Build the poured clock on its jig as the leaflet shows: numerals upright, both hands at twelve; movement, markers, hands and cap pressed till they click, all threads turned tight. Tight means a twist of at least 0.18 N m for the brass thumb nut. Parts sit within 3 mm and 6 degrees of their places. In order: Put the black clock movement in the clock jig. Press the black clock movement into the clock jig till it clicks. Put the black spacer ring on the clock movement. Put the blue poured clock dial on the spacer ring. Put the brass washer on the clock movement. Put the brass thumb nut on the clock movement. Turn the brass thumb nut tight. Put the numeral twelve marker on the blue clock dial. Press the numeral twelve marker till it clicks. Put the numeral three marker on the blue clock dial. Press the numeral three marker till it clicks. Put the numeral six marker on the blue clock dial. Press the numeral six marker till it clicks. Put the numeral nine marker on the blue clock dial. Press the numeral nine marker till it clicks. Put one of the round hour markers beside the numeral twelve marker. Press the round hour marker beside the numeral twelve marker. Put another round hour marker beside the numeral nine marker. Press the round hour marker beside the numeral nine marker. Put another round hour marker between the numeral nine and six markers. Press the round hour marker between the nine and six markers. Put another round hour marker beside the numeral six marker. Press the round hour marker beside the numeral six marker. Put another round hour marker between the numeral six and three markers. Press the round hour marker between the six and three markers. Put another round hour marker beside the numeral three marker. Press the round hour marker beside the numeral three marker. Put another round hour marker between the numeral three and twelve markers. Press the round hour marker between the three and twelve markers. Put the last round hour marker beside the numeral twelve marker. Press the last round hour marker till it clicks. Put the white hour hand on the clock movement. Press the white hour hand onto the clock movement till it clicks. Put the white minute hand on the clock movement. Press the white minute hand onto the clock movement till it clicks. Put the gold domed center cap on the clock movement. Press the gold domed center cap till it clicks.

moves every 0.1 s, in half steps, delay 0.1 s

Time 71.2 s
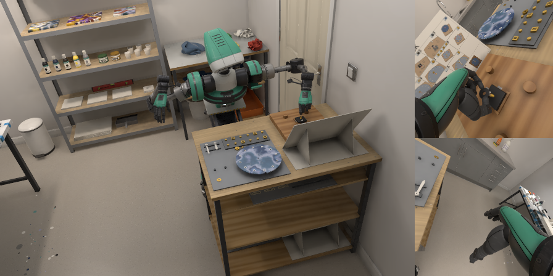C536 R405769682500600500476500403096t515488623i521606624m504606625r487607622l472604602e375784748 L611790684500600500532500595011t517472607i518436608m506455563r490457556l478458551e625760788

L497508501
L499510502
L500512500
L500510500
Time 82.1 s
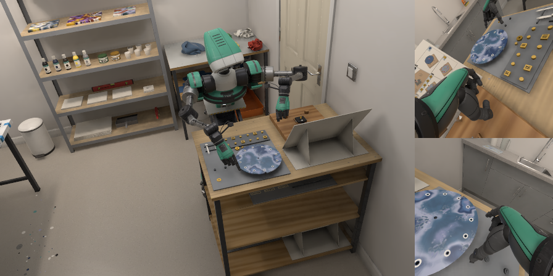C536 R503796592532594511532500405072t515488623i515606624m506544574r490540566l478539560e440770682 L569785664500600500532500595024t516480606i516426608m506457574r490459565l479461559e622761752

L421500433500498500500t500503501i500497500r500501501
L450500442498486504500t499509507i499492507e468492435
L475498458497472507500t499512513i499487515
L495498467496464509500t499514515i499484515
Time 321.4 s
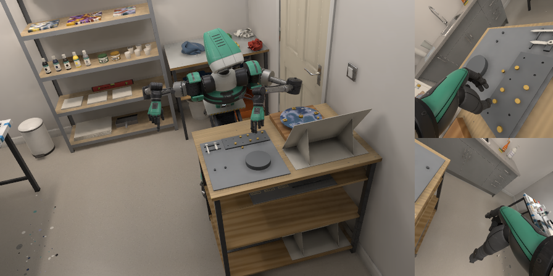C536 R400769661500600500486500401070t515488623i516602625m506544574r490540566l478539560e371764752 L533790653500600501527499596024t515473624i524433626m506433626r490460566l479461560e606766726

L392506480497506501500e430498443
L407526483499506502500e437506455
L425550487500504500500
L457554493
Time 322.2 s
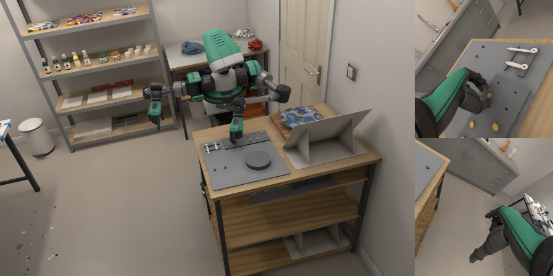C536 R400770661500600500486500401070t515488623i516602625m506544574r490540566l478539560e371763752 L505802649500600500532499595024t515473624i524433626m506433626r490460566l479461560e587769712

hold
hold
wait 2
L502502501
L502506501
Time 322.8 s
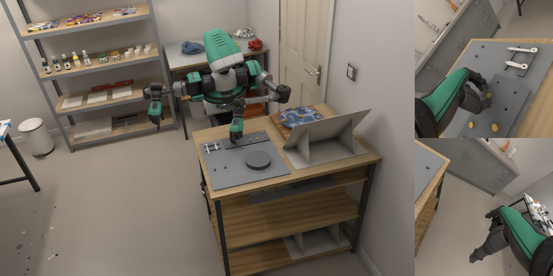C536 R400770661500600500486500401070t515488623i516602625m506544574r490540566l478539560e371763752 L505802649500600500532500595024t515473624i524433626m506433626r490460566l479461560e587770712

L500510500
L500510500
L500512500
L502512501
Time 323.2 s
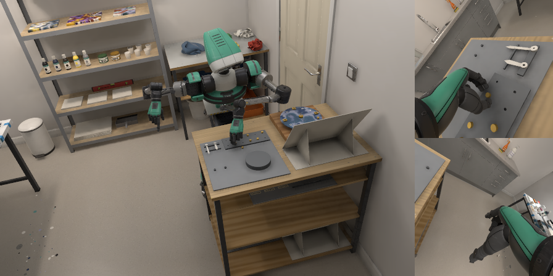C536 R400770661500600500486500401070t515488623i516602625m506544574r490540566l478539560e371763752 L505804649500600500532500595024t515473624i524433626m506433626r490460566l479461560e587770712

L502510501
L500508500
L500506500
L500506500
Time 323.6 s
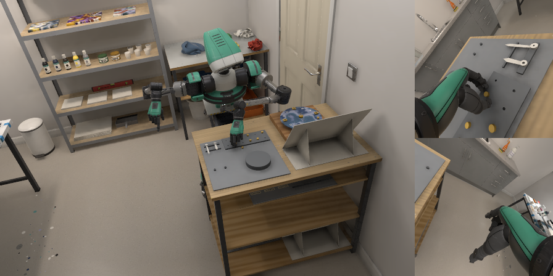C536 R400770661500600500486500401070t515488623i516602625m506544574r490540566l478539560e371763752 L505806648500600500532500595024t515473624i524433626m506433626r490460566l479461560e588772713

L500500500
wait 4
Li500499500
Lt500497500i500504500m500504500
Lt500496500i500505500m500505500
Li500506500m500505500
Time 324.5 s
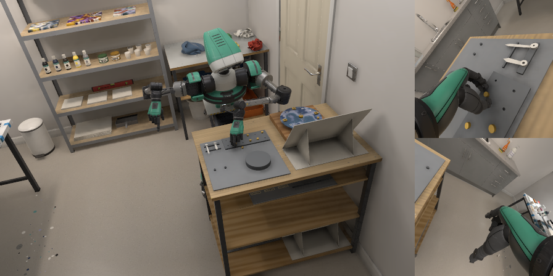C536 R400770661500600500486500401070t515488623i516602625m506544574r490540566l478539560e371763752 L505806648500600500532500595023t515472624i524434626m506434626r490460566l479461560e587772713

Lt500497501i500506500m500506500
Lt500497501i500506500m500505500
Lt500496500m500504500
Lt500497499
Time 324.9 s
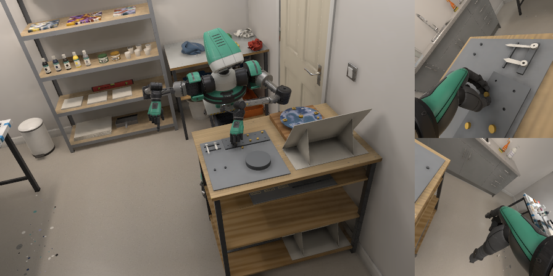C536 R400770661500600500486500401070t515488623i516602625m506544574r490540566l478539560e371763752 L505806648500600500532500595012t515468625i524441626m506442626r490460566l479461560e587772713

Lt500493498i499503499m500504499r500500499l500500499
Lt500491497i499504498m500505497r500500497l500500497
Ll501500497
Lm500504498r500500497
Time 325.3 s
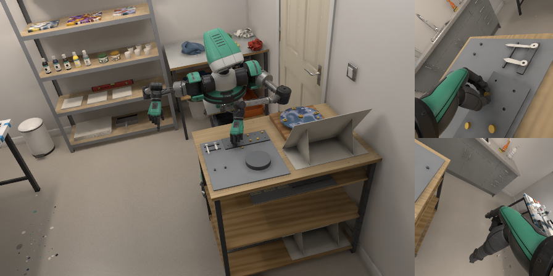C536 R400770661500600500486500401070t515488623i516602625m506544574r490540566l478539560e371763752 L505806648500600500532500595006t516465624i523445625m506443625r490460565l479461558e587772713

Lr500500497l501499497
hold
Li499504499m500505498r500500497l500500498
Lt500492498r500499497l500500498
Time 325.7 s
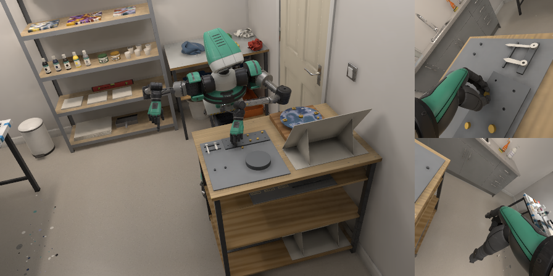C536 R400770661500600500486500401070t515488623i516602625m506544574r490540566l478539560e371763752 L505806648500600500532500595006t516465624i524445625m506443625r490460561l479460555e587772713

L500496500l500500498
L500488500r500499498l500499498
L500476500t500491498r500499498
L500460500l500499499
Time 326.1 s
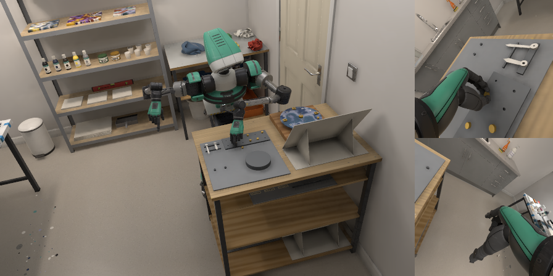C536 R400770661500600500486500401070t515488623i516602625m506544574r490540566l478539560e371763752 L505805648500600500532500595006t516465624i523445625m507443625r490459558l479460552e587771713

L502442501t500491497m499506498r500499499l500499499
L506420505r499499499l500499499
L524408511
L556426526e542470524
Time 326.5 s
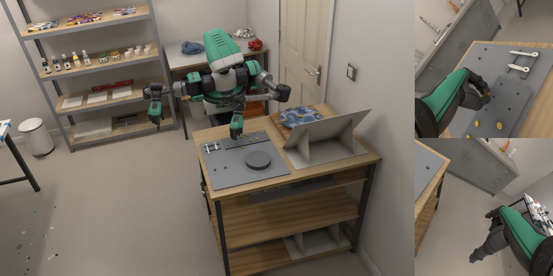C536 R400770661500600500486500401070t515488623i516602625m506544574r490540566l478539560e371763752 L506794649500600500532500595005t516465624i523445625m506444626r490458556l478459551e587767712

L586456538e569486546
L602482546t500490497e583500563
L607494546502502501500r500499500
L608500547m500506497
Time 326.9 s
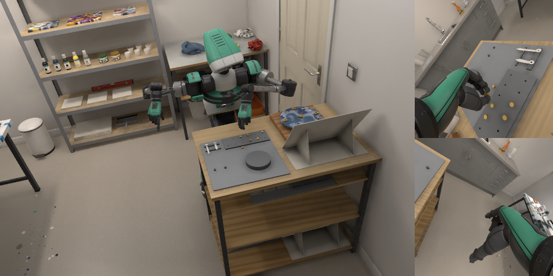C536 R400770661500600500486500401070t515488623i516602625m506544574r490540566l478539560e371763752 L521783655500600499532501595005t516465624i523445625m506444626r490457556l478458551e599763720

L608502548
L608502548
L608500548
L608500548
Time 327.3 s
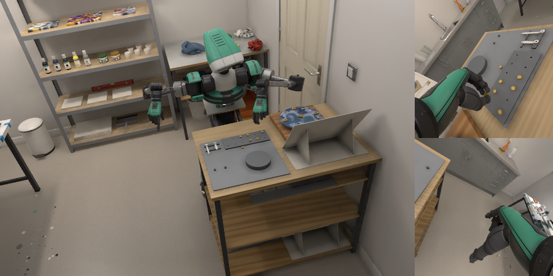C536 R400770661500600500486500401070t515488623i516602625m506544574r490540566l478539560e371763752 L544783665500600499532501595005t516465624i523445625m506444625r490457556l478458551e614766737

L608500548
L608500548
L606500548
L606500548
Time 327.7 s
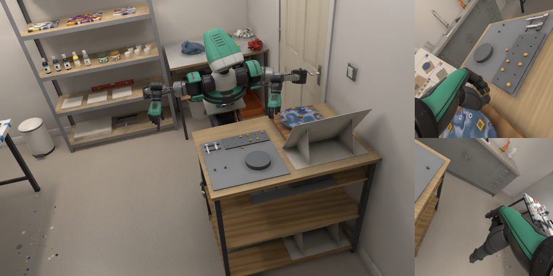C536 R400770661500600500486500401070t515488623i516602625m506544574r490540566l478539560e371763752 L567783674500600500532500595005t516465624i523445625m506444625r490457556l478458551e624765760

L606500548
L606500548
L607500546
L608498547
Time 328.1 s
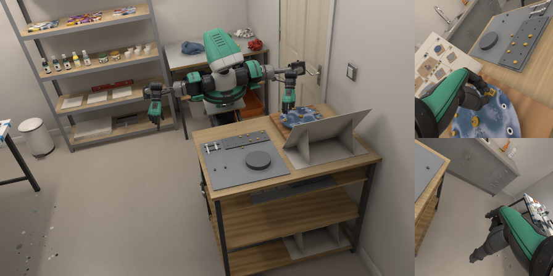C536 R400770661500600500486500401070t515488623i516602625m506544574r490540566l478539560e371763752 L592783685500600500532500595005t516465624i523445625m506444625r490457556l478458551e625759786

L608498548e486486567
L606500548
L604504547
L599514544
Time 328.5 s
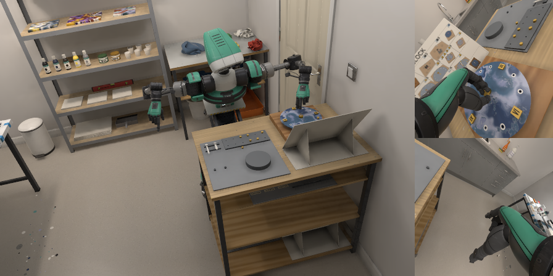C536 R400770662500600500486500401070t515488623i516602625m506544574r490540566l478539560e371764752 L612783693500600500532500595005t516465624i523445625m506444625r490457556l478458551e623757796

L584524537500500500500
L552534522
L522536510
L505524503
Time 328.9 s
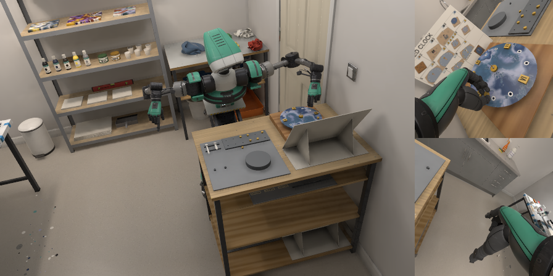C536 R400769662500600500486500401070t515488623i516602625m506544574r490540566l478539560e371763752 L629788700500600500532500595005t516465624i523445625m506444625r490457556l478458551e621755802

L502510501
Lt499491497
hold
hold
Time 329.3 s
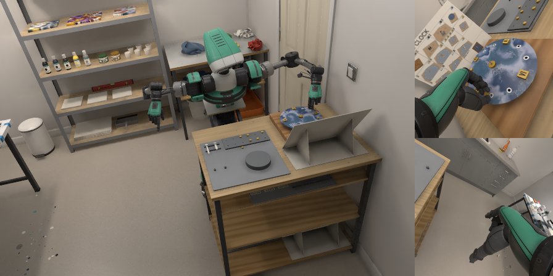C536 R400770661500600500486500401070t515488623i516602625m506544574r490540566l478539560e371763752 L630791701500600500532500595005t516465624i523445625m506444625r490457556l478458551e620755803

hold
hold
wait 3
L495502502
L492504503
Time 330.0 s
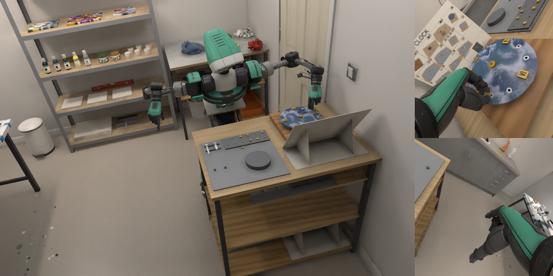C536 R400770661500600500486500401070t515488623i516602625m506544574r490540566l478539560e371763752 L630791701500600500532500595005t515465624i523445625m506444625r490457556l478458551e620755803

L494504504
hold
L499504502
L500508500
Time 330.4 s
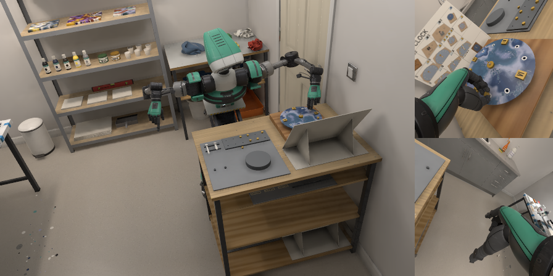C536 R400770661500600500486500401070t515488623i516602625m506544574r490540566l478539560e371763752 L629792701500600500532500595005t515465624i523445625m506444625r490457556l478458551e620755804

L500510500
L500510500
L502508501
L500508500
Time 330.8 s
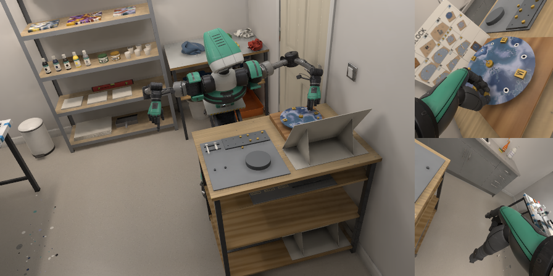C536 R400770661500600500486500401070t515488623i516602625m506544574r490540566l478539560e371763752 L629794701500600500532500595005t515465624i523445625m506444625r490457556l478458551e620755804

L500506500
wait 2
L500500500
L500498500t500492498i500502499m500504498
Lt500497499i500501499m500502499
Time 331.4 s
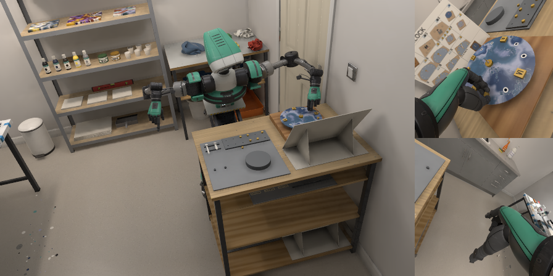C536 R400770661500600500486500401070t515488623i516602625m506544574r490540566l478539560e371763752 L629794701500600500532500595005t515465624i523445625m506444625r490457556l478458551e620755804

Lt500501500i500499500m500499500
Lt500501500i500499500m500499500
Lt500502500i500498500m500498500
Lt500502500i500497500m500497500
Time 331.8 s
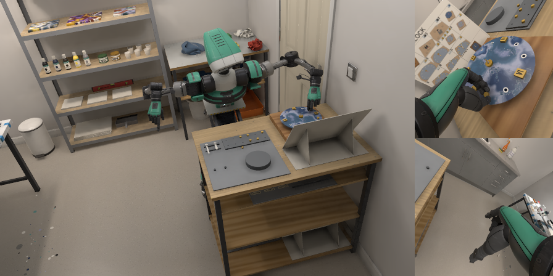C536 R400770661500600500486500401070t515488623i516602625m506544574r490540566l478539560e371763752 L629794701500600500532500595008t515467624i524444625m506443625r490457556l478458551e620755804

Lt500506500i500493500m500492500r500501501l500501501
Lt500504500i500493501m500494500r500500503
Lt500502500r500501504l501502505
Lr500503505l501501504
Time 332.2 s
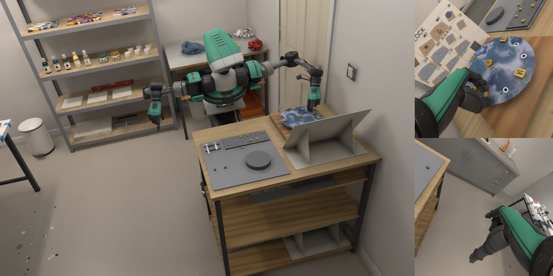C536 R400770661500600500486500401070t515488623i516602625m506544574r490540566l478539560e371763752 L629794701500600500532500595020t515472624i524437625m506436625r490457558l478459552e620755804

L500498500i500499500r500502506
L500486500l500500502
L500476500r500500502
L498480495r500500502l500500502
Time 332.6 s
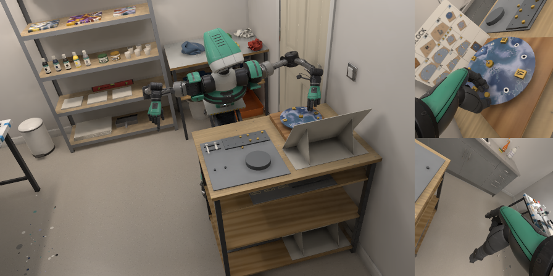C536 R400770661500600500486500401070t515488623i516602625m506544574r490540566l478539560e371763752 L629792701500600500532500595021t515472624i524435625m506435625r490460564l478461557e620755804

L497490488
L496498476l501500502
L496502471
L496506480
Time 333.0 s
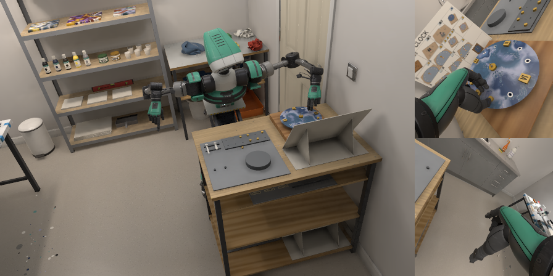C536 R400770662500600500486500401070t515488623i516602625m506544574r490540566l478539560e371763752 L628791698500600500532500595021t515472624i524435625m506435625r490460566l479461558e621755801

L499506493l500500501
L500508500
L499508502
L499510502
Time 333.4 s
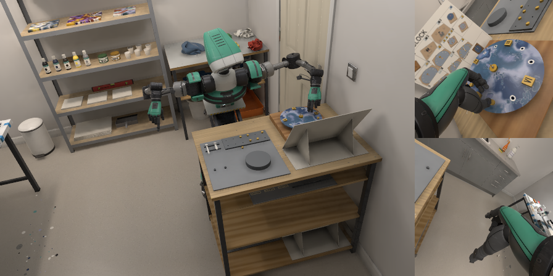C536 R400769662500600500486500401070t515488623i516602625m506544574r490540566l478539560e371763752 L628792696500600500532500595021t515471624i524435625m506435625r490460566l478461559e622756799

L500512500
L500516500
L501518498
L501518498
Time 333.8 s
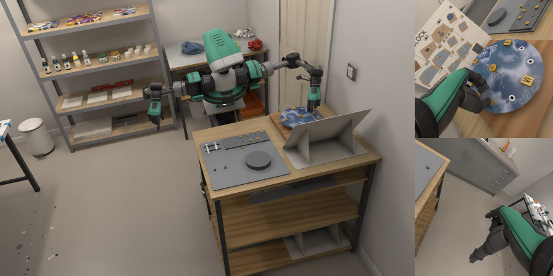C536 R399770662500600500486500401070t515488623i516602625m506544574r490540566l478539560e371763752 L627793696501600500532500595020t514471624i524435625m506435625r490460566l478461560e622756799

hold
Lt501500501
Lt502500501
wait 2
L501504498
L500490500
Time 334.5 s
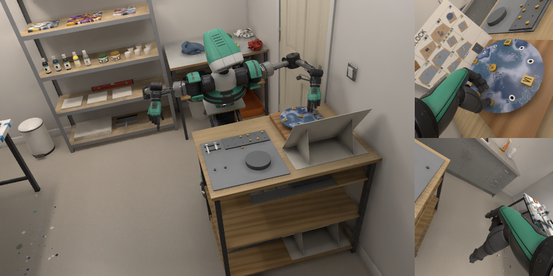C536 R399770662500600500486500401070t515488623i516602625m506544574r490540566l478539560e371763752 L628792696501600500532499595020t514471624i524435625m506435625r490460566l478461560e622756799

L498472499
L488458497t501502500i500498500m500498500
L457462489t500502500
L424476478t499502500
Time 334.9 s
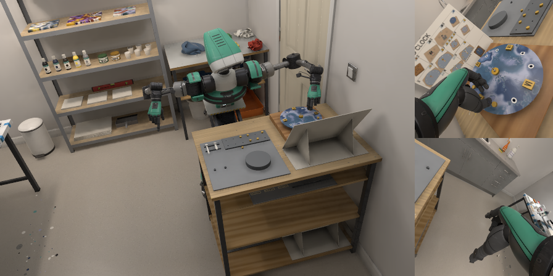C536 R400769661500600500486500401070t515488623i516602625m506544574r490540566l478539560e371764752 L626787695500600500532500595022t516472625i524434625m506434625r490460566l478461560e622756798

L404490470
L396496467
L394500468
L395500468
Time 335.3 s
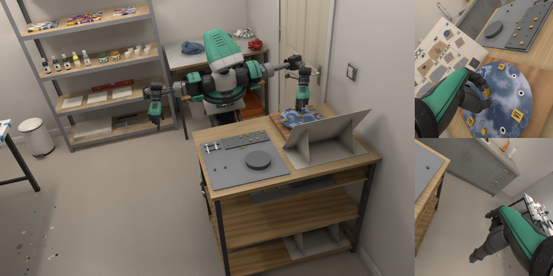C536 R400770661500600500486500401070t515488623i516602625m506544574r490540566l478539560e371763752 L606785690501600500532500595025t515473625i524434625m506434625r490460566l478461560e623757794

L395500468
L394500468
L394500468e506518421
L395500468500500500500e501516414
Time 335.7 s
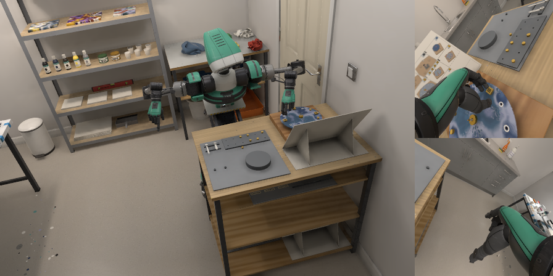C536 R400769661500600500486500401070t515488623i516602625m506544574r490540566l478539560e371763752 L583785683500600500532500595025t515473625i524433625m506434625r490460566l478461560e626761781

L395498470e496514410
L395502470
L394500468
L394500468
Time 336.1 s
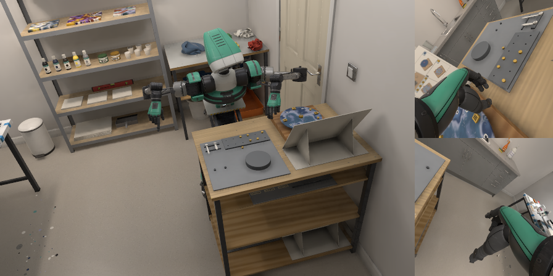C536 R400770661500600500486500401070t515488623i516602625m506544574r490540566l478539560e371764752 L561785677500600500532500595025t515473625i524433625m506434625r490460566l478461560e624764762

L395500468
L395498468
L395500468e445494406
L395502468e440490412
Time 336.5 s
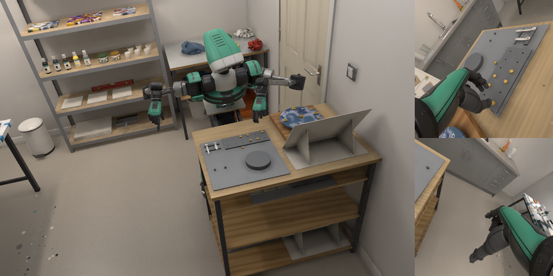C536 R400769661500600500486500401070t515488623i516602625m506544574r490540566l478539560e371763752 L539785671500600501532499595025t515473625i524433625m506434625r490460566l478461560e616766739

L397510469
L405526473
L428552479
L457574488
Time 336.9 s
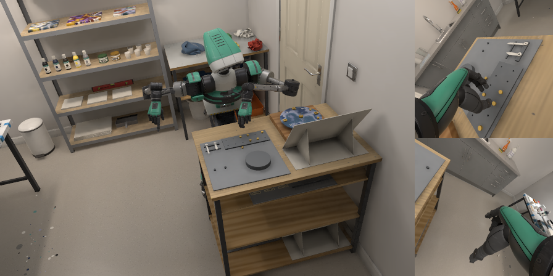C536 R399770661500600500486500401070t515488623i516602625m506544574r490540566l478539560e371763752 L516790665500600501532499595025t515473625i524433625m506433625r490460566l478461560e600767721

L482570496
L496552498
L500528500
L502512501
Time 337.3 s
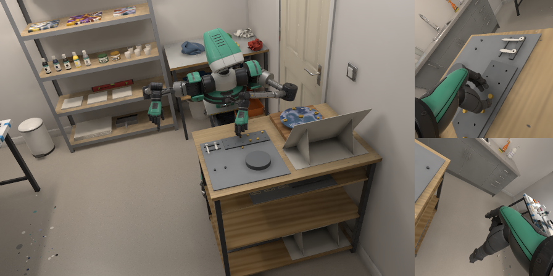C536 R400769661500600500486500401070t515488623i516602625m506544574r490540566l478539560e371763752 L514801664500600501532500595025t515473625i524433625m506433625r490460566l478461560e599772720

L502502501
hold
L500500500
hold
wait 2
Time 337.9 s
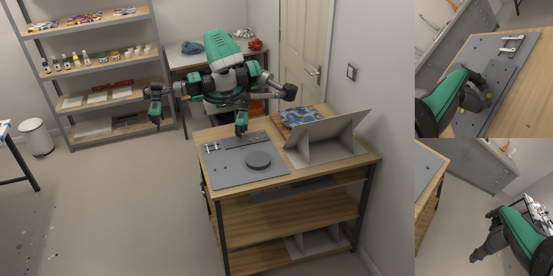C536 R400770661500600500486500401070t515488623i516602625m506544574r490540566l478539560e371763752 L514802664500600500532500595025t515473625i524433625m506433625r490460566l478461560e599773721

L500502500
L500506500
L502510501e502496501
L502510501
L502510501
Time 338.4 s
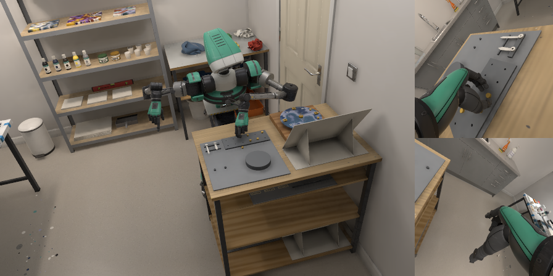C536 R400770661500600500486500401070t515488623i516602625m506544574r490540566l478539560e371764752 L514804664500600500532500595025t515473625i524433625m506433625r490460566l478461560e600773721

L500510500
L500510500
L500508500
L500508500
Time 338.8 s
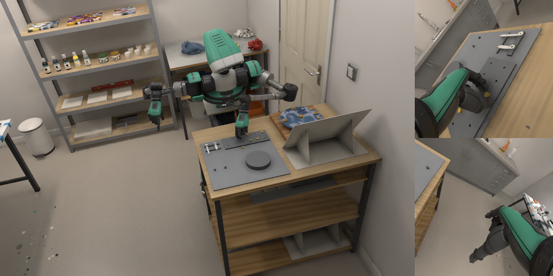C536 R400770661500600500486500401070t515488623i516602625m506544574r490540566l478539560e371764752 L514806664500600500532500595025t515473625i524433625m506433625r490460566l478461560e600773721

L500508500
L500500500
Lt500500499
hold
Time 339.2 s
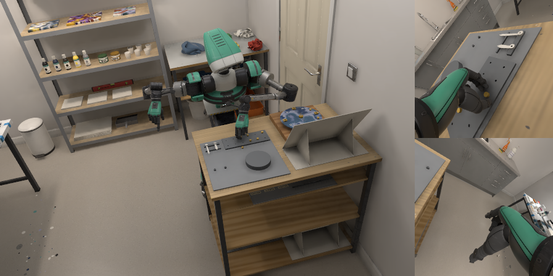C536 R400770661500600500486500401070t515488623i516602625m506544574r490540566l478539560e371764752 L514806664500600500532500595025t515473625i524434625m506433625r490460566l478461560e600774721

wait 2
Li500499500
Li500502500m500502500
Lt500496501i500505500m500505500
Lm500505500
Lt500496500i500506500m500505500
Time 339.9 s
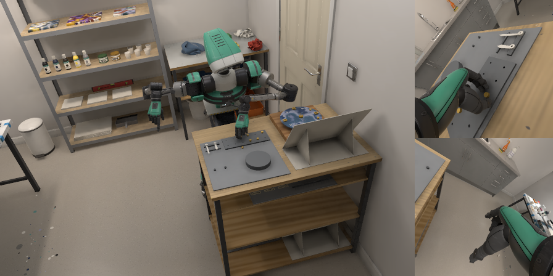C536 R400770661500600500486500401070t515488623i516602625m506544574r490540566l478539560e371764752 L514806664500600500532500595018t515471625i524437625m506438625r490460566l478461560e600774721

Lt500494500i500505500m500505500
Lt500494500i500505500m500505500
Lt500495500
Lt500497499m500502499
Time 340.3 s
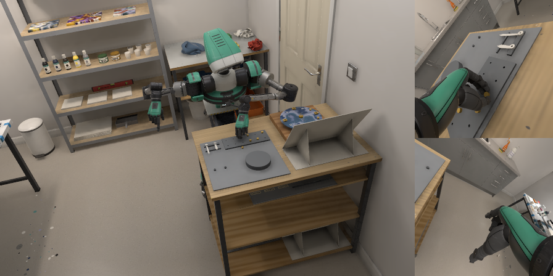C536 R400770661500600500486500401070t515488623i516602625m506544574r490540566l478539560e371764752 L514806664500600500532500595009t515467625i524443626m506442626r490460566l478461560e600774721

L500500500t500493497i499503498m500503498r500500498l501500499
Lt500493497m500504498r500500497l501500497
Lt500494498i500502499r500500497
Lt500493498i500503499r500500497l500500497
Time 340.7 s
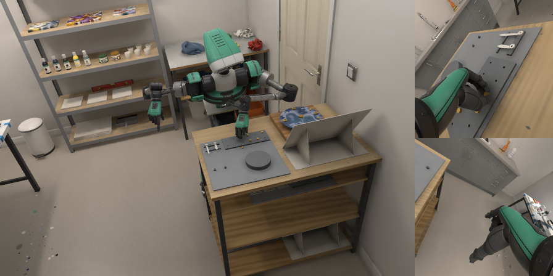C536 R400770661500600500486500401070t515488623i516602625m506544574r490540566l478539560e371764752 L514806664500600500532500595006t515465624i523444624m506443625r490460564l479461558e600774721

Lr500500497
Lr500500497l500500498
Lr500500497l501499498
Ll501499498
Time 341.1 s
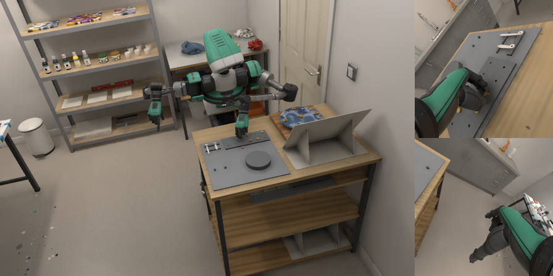C536 R400770661500600500486500401070t515488623i516602625m506544574r490540566l478539560e371764752 L514806664500600500532500595006t515465624i524445625m506443625r490460560l479460555e600774721

L500492500r500499498l500499498
L500484500
L500470500
L501456503m500505498r500499498l500499499
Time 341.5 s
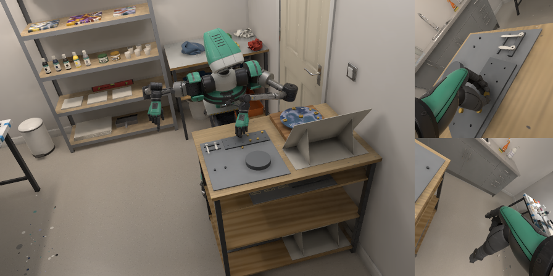C536 R400770661500600500486500401070t515488623i516602625m506544574r490540566l478539560e371764752 L514804664500600500532500595006t515465624i524445625m506443625r490459558l478459553e600773721

L513438506
L527424513r500499499l500499499
L556438526r500499499
L581466538t501492498m499505498e560486561
